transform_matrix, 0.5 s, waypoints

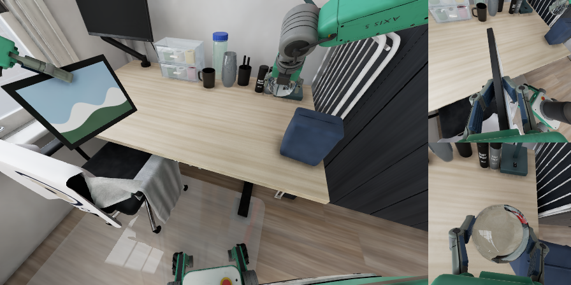R 593 -298 216, 48 -30 -82, -52 -85 0, 86. L 541 317 306, 38 -59 -71, -61 -74 29, 13. Base. Camera 120 -12 485, 66 -7 -75, -11 -99 0
right matrix: 0.701 -0.524 0.483 0.593 -0.429 -0.852 -0.301 -0.298 0.569 0.004 -0.822 0.216; gripper: 0.086
left matrix: 0.699 -0.607 0.379 0.541 -0.322 -0.740 -0.591 0.317 0.639 0.291 -0.712 0.306; gripper: 0.013
base: 0.000 0.000 0.000

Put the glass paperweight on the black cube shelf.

right matrix: 0.823 -0.003 0.567 0.572 -0.006 -1.000 0.003 -0.196 0.567 -0.006 -0.823 0.226; gripper: 0.076
left matrix: 0.699 -0.607 0.379 0.540 -0.320 -0.739 -0.592 0.317 0.640 0.292 -0.711 0.307; gripper: 0.001
